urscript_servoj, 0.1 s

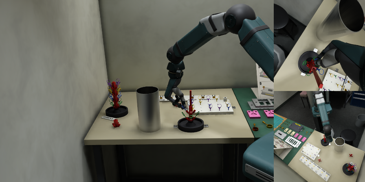R joints -1 39 84 54 -34, 597 5 102, -44 -35 -83, 69 46 -56, 0, tips 14 40 124, 17 49 125, 6 44 68. Torso joints 577. Base. Camera -373 868 653, 79 -51 -34, -57 -82 -8
servoj([-0.0214, 0.6798, 1.4689, 0.9345, -0.5951])
rq_move(255)
set_thumb([0.014, 0.040, 0.124])
set_index([0.017, 0.049, 0.125])
set_middle([0.006, 0.044, 0.068])
set_torso([0.577])
set_base([0.000, 0.000, 0.0000])

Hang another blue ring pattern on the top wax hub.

servoj([-0.0213, 0.6808, 1.4636, 0.9386, -0.5954])
set_thumb([0.015, 0.045, 0.123])
set_index([0.018, 0.045, 0.124])
set_middle([0.006, 0.044, 0.067])
set_base([0.000, 0.000, -0.0003])
